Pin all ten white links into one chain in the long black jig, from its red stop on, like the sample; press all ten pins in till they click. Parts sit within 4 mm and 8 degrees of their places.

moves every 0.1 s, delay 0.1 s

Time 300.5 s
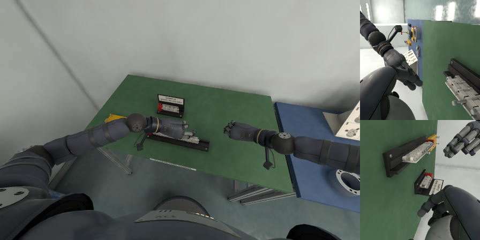C553 R565634337503564577400500504025t515519624i515574625m507544574r490540566l478539559e637560255 L506628334544567560415510552074t515496625i523408625m506406625r490460566l479461560e393598285 E507554

L504500500477487511500t500486500i501512500m500512500
L504501500479484511500t500487500i500511500m500512500
L503502500481480511500t500490500i500512500m500512500
L503502499483478511500t500491500i500512500m500512500
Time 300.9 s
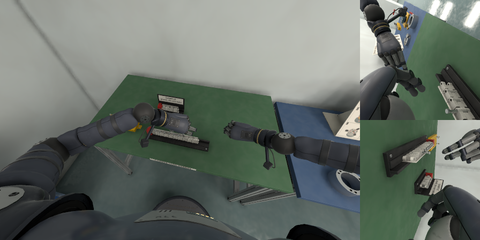C553 R565635337503564577400500504025t515519624i515574625m507544574r490540566l478539559e637560255 L506629333521589541405509530046t515482625i524422625m506421625r490460566l479461560e400599292 E507554

L504502499485476509500t500501500i500501500m500501500
L503503499487474508500t500495498i499502499m500502499r500500498l500500498
L503503499490473506500t500497500i500503500m500504500r500500501l501500500
L503502499492472505500t500496500i500504500m500503500r501500500l501500500
